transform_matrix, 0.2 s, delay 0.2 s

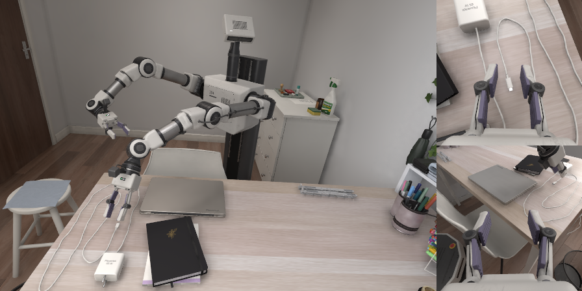R 678 -84 895, -4 96 -28, 100 4 0, 56. L 886 269 797, 60 32 -73, 47 -88 0, 34. Camera 1125 877 1353, -68 -59 -44, -68 72 8
right matrix: -0.010 0.999 -0.036 0.678 0.279 0.038 0.960 -0.084 0.960 -0.001 -0.279 0.895; gripper: 0.056
left matrix: 0.645 0.469 0.603 0.886 0.341 -0.883 0.323 0.269 0.684 -0.003 -0.730 0.797; gripper: 0.034

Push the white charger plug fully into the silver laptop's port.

right matrix: -0.010 0.999 -0.036 0.678 0.280 0.037 0.959 -0.084 0.960 0.000 -0.280 0.896
left matrix: 0.643 0.477 0.599 0.884 0.346 -0.879 0.328 0.268 0.683 -0.004 -0.730 0.784; gripper: 0.026
